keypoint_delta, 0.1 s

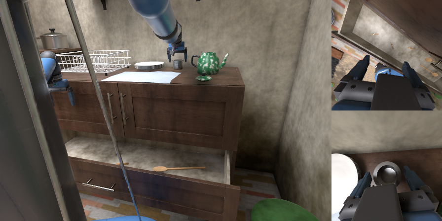R 73 144 1232, 10 79 60, 99 0 -16, 92. L -543 302 888, 1 100 4, 99 -1 11, 94. Base. Camera 1010, -1 38 93, 100 4 0

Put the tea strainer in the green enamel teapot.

R500500500506500499494500501 L500500500 B500500500
